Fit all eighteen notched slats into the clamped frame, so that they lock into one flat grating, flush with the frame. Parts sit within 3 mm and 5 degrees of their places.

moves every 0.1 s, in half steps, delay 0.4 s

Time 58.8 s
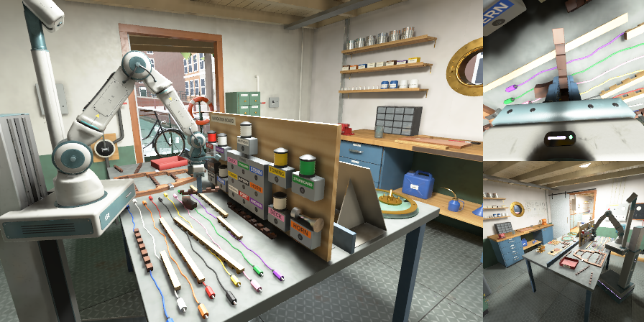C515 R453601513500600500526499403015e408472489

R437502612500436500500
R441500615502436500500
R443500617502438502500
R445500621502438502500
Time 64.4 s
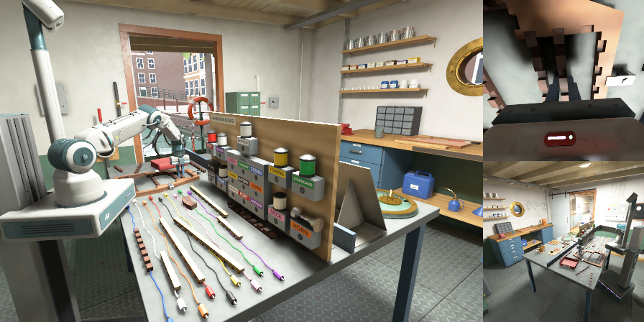C515 R405618619501600500585500552015e394521541

hold
R500500500500500500510
R500500500500500500508
hold
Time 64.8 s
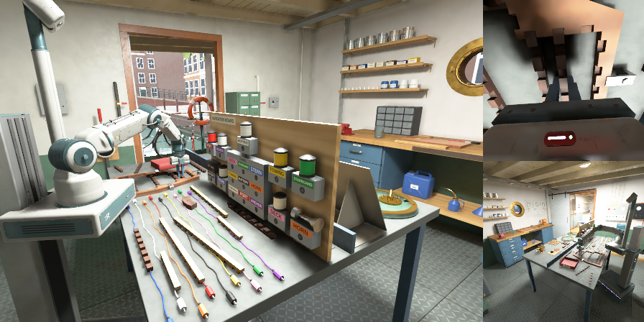C515 R405618619501600500585500552015e394520541

R500486500
R502466500
R506438486500506500500
R511414466500512500477
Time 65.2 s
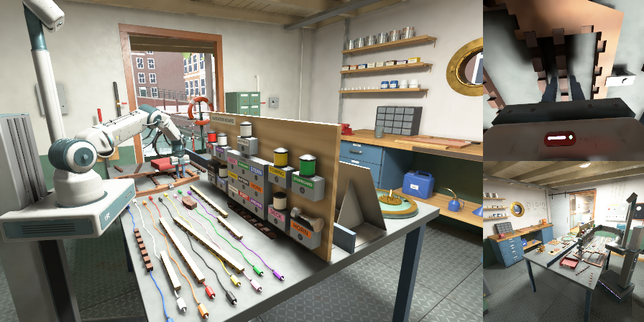C515 R405618619501600500585500552023e394520541

R522416433500522500500
R532438401500532500500
R541468381500538500500
R543486375500540500500
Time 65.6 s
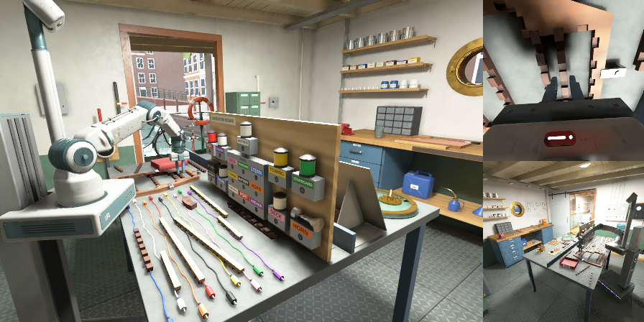C515 R406612618500600500586500551023e394516540

R545496373498542502500
R549498375498544502500
R551500375498544500500
R551500377498546500500
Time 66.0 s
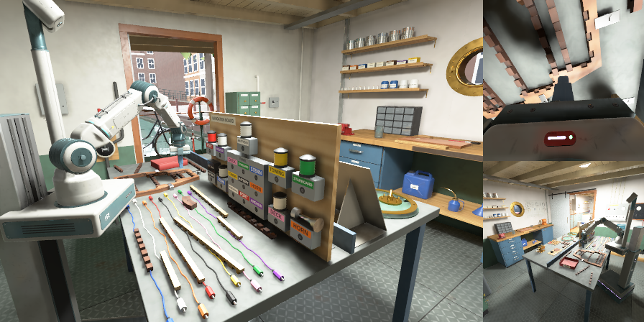C515 R413599597501600501596499530000e397494527

R551498377500548500500
R555498379500548500500
R559498379498548500500
R559500381498548500500
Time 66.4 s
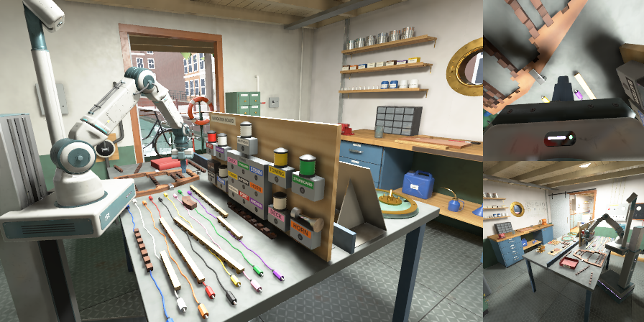C515 R424599572500600500600500499000e401482513

R561500383500550500500
R563500384500550500500
R565500384500550500500
R565500386498550500500
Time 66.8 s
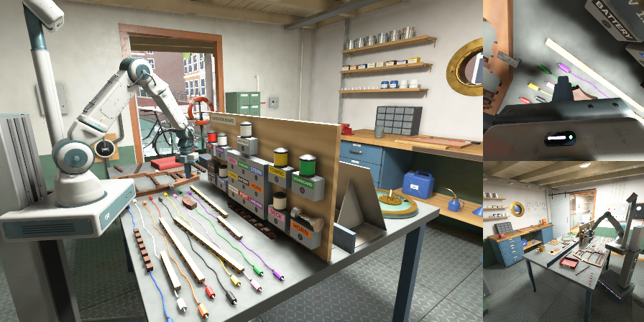C515 R434598550500600500595500469000e403474500

R569500388498552500500
R571498390500552500500
R573500388500552500500
R573500388500550500500
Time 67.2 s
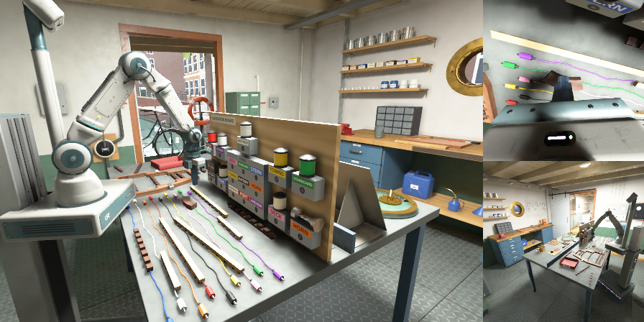C515 R449599523500600500575500434000e406471489

R575500392500550500500
R579500394498550500500
R581500394498550500500
R581502396500548500500
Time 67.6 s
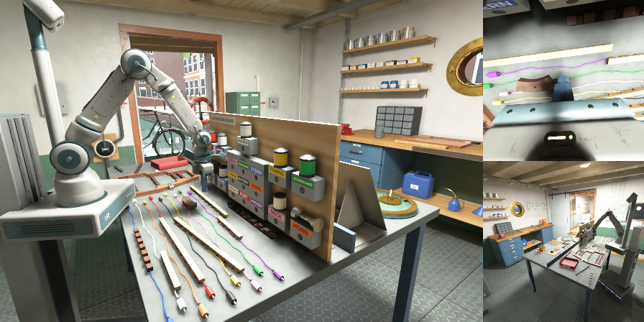C515 R462598503500600500550500413000e412471480

R583500396500548498500
R585500396500548498500
R585500398500546500500
R586502400500544500500
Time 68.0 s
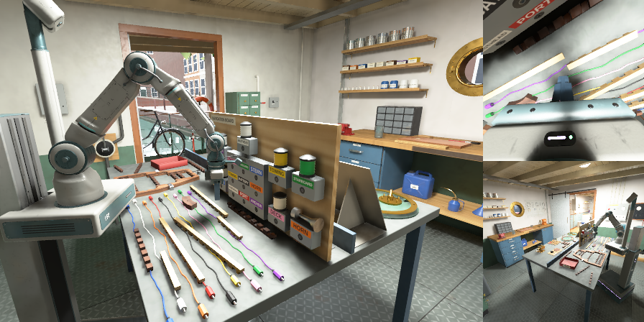C515 R480598478500600500512500401000e419475472

R584500408512540494500
R578500424530536487500
R568498436542530481500
R559498447549524475500
